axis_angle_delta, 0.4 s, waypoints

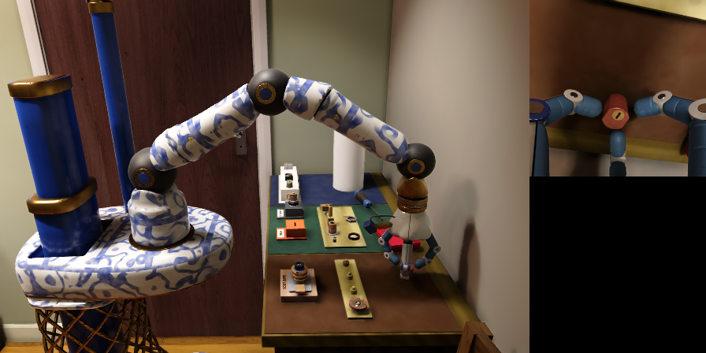R 632 -111 23, 0 0 -100, 34 94 0, 37, tips 0 -27 133, 23 14 133, -23 13 133. Base. Camera 368 -919 554, -5 93 -35, 100 4 -4

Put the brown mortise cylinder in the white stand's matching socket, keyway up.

position: 0.0 0.0 -0.3; rotation: -0.36 -0.93 -0.09 0.1; gripper: 3.5; thumb: 0.0 0.3 0.0; index: -0.3 -0.2 0.0; middle: 0.3 -0.2 0.0
base: 0.0 0.0 0.0
